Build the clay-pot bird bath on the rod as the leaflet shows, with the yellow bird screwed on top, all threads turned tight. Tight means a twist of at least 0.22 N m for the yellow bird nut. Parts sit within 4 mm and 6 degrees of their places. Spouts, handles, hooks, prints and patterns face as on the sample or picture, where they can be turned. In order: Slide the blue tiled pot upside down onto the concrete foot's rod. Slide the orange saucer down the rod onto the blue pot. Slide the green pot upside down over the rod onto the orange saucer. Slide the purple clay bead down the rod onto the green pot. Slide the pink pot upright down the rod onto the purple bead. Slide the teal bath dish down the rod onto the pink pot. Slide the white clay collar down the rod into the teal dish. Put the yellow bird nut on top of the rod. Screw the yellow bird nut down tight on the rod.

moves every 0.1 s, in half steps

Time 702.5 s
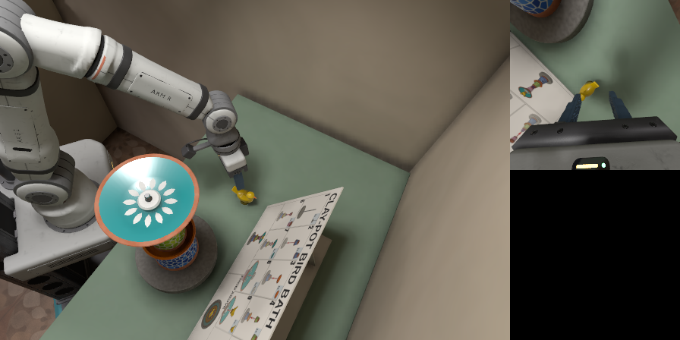C560 R494694356515598488462517591052e411583351

R519502492524560515500
R521506486520554517500
R520508483514544515500
R517508480508524509500
R512508481503506502500
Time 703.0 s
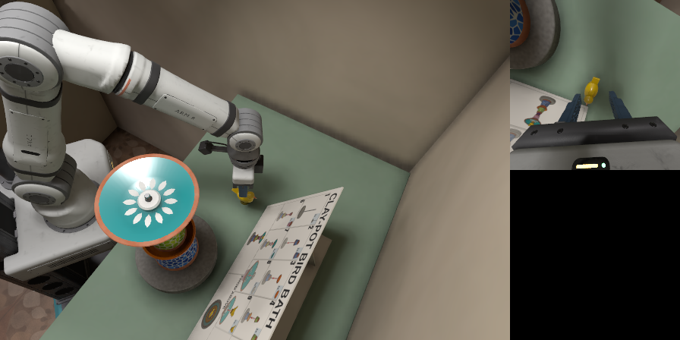C560 R499695352500600500501500600052e421587348

R505506486498496499500
R503504492498496499500
hold
hold
hold
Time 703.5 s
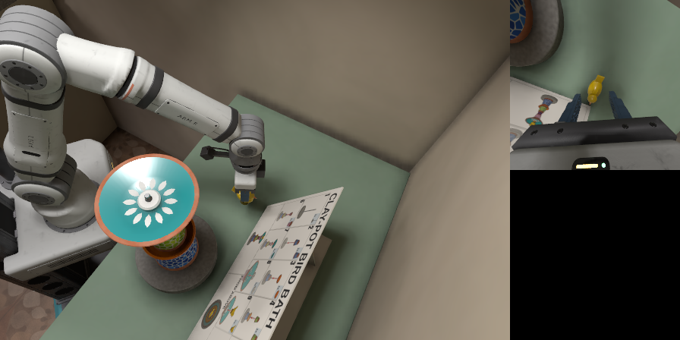C560 R500696350500600500499500600052e422587347

R500506500498504499500
R500514500498512499500
R500526500500524500500
R500534500500532500500
R500540500500536500500
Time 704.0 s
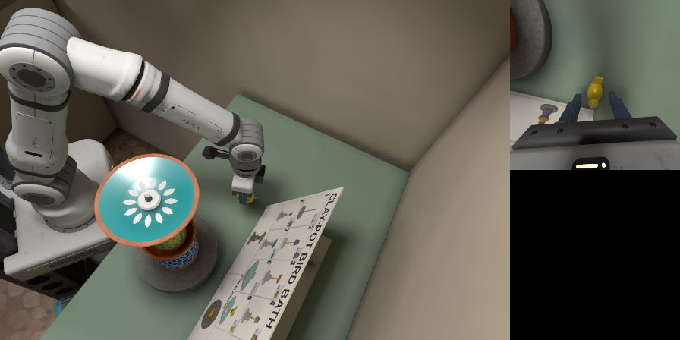C560 R500701350501600500514500599052e425588347

R500540500500536500500
R500536500500534500500
R500532500500530500500
R500524500501522498500
R500516500501514498489
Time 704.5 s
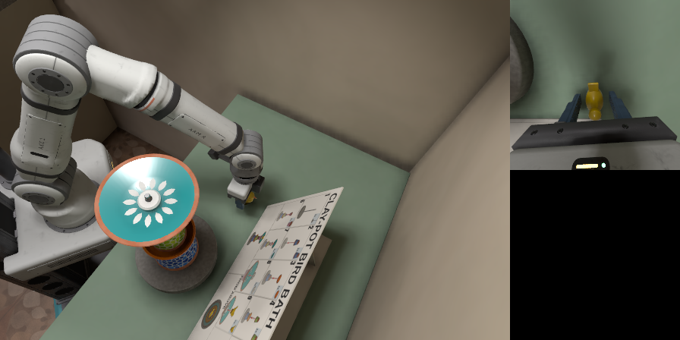C560 R500710350501600500541500591052e429591348

R500508500500508500500
hold
hold
hold
R500500500500500500477
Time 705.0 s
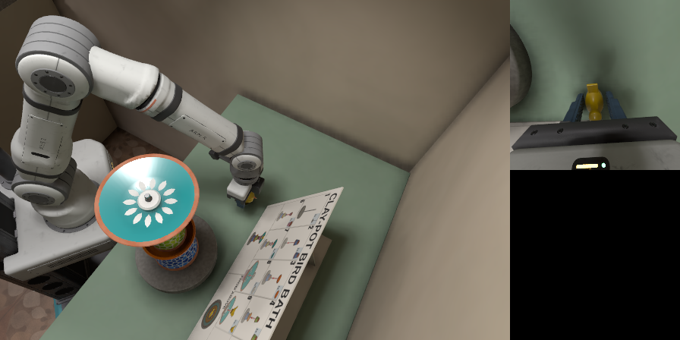C560 R500711350501600500543500590036e430591348

hold
hold
hold
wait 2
R500484500
R500466500
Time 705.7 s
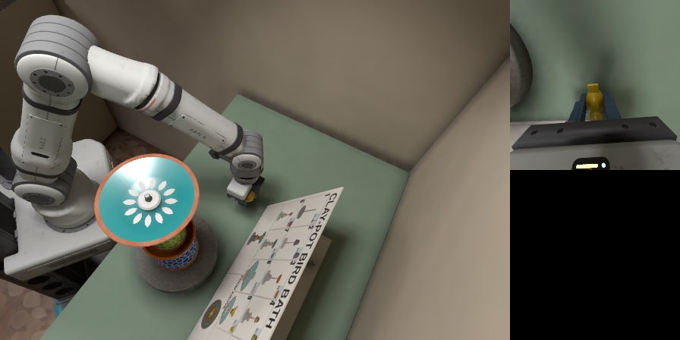C560 R500709350501600500543500590029e430591348

R498436496500502500500
R494414491500506500500
R490396483500516500500
R485392474502522501500
R481394468502526501500
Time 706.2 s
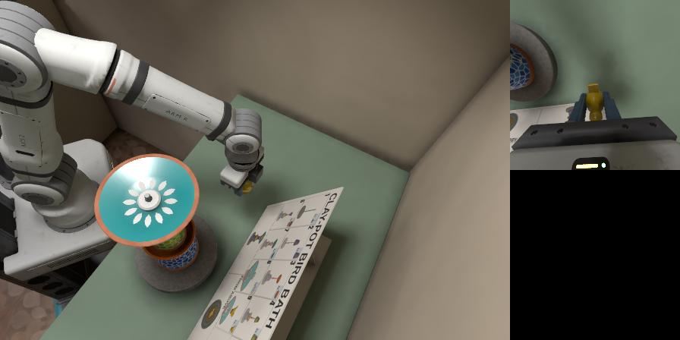C560 R498686346501600500553499585029e417585346

R480394467502528501500
R481392468500528503500
R481392468500526503500
R481394468500526503500
R480394467499528502500
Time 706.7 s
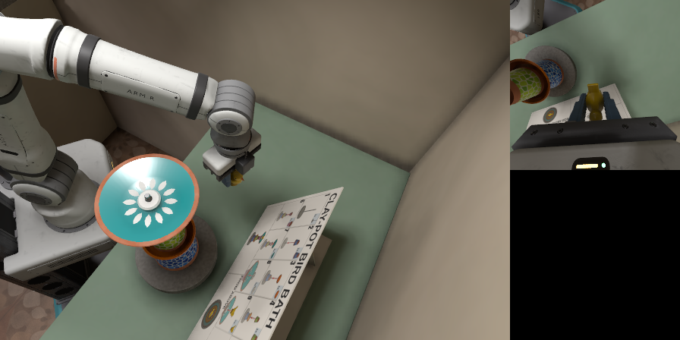C560 R492659338500600501572499570029e404581344

R480392467499528502500
R480392467499528502500
R480394467500528503500
R478396466500528503500
R469404462500530500500
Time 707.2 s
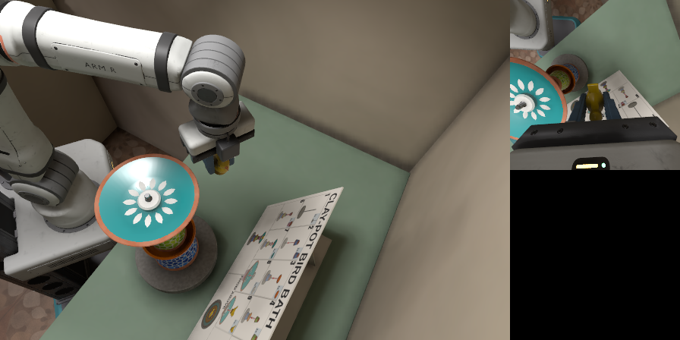C560 R487633330499600502587500550029e397580344

R454416455498532499500
R435440446498532499500
R424464435497532500500
R416478429497532500500
R416484429497532500500
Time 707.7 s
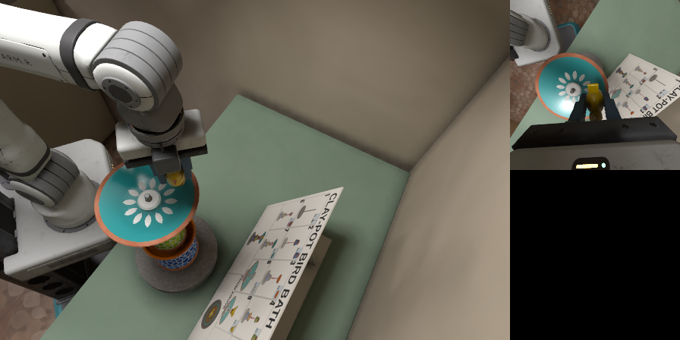C560 R469621315500600501597500524029e385579345

R424492438498528499500
R438500449498522499500
R463510470497512500500
R485518486
R500518497
